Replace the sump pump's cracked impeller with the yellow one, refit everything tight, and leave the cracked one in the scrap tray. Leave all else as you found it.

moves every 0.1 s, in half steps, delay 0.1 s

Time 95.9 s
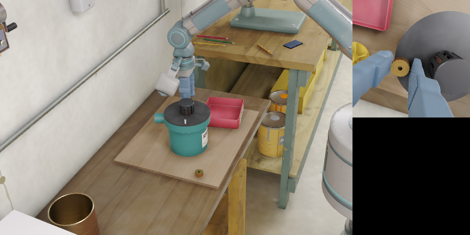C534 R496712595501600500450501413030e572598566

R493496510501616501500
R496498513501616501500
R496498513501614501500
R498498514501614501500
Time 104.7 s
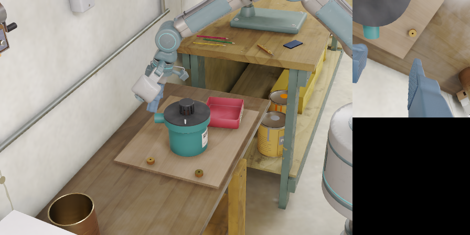C534 R471694560469595500485495401065e574592549

R601494543505490515500
R601500543505492515500
R596506540505492515500
R583512537505494515500
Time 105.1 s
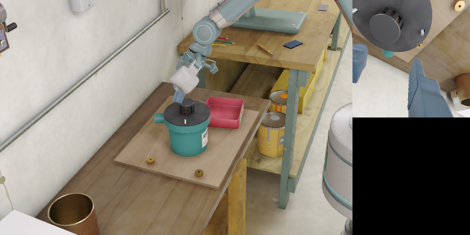C534 R491693569457590501492497400065e592578551

R556518524503494511500
R532520513505494507500
R512514505
hold
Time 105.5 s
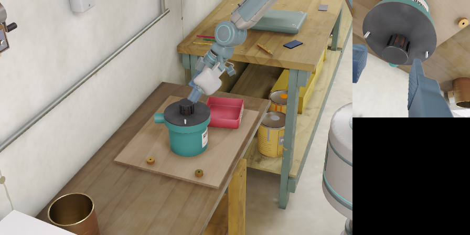C534 R502697574450587502497500400065e599574553

hold
hold
R496512499
R486526501
